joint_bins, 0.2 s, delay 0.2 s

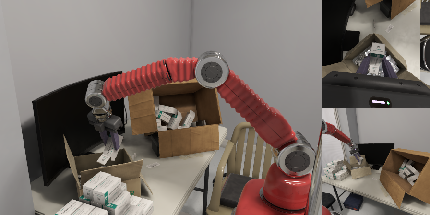R joints -17 40 70 -25 73 -60, 696 85 945, 9 -40 -91, -99 6 -13, 41. Camera 47 1011 1490, 39 -86 -32, -91 -42 0

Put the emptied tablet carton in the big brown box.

137 110 147 132 108 130 77
